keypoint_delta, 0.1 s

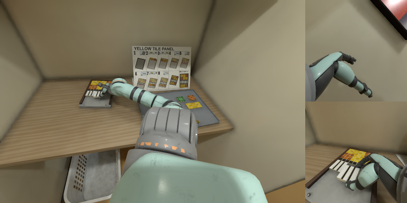R -264 515 608, -67 74 -6, -9 0 100, 29, tips 13 10 104, 12 67 105, 6 37 53. L -359 412 -300, -64 -17 75, 70 25 66, 81, tips 13 10 103, 18 -89 104, 3 -89 105. Base. Head -78 41. Camera 1402, 7 67 74, 100 -10 0

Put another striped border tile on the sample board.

R502505502494496514497496484t501514498i501485498m500500500 L500500500500500500500500500 B500500500 E500500
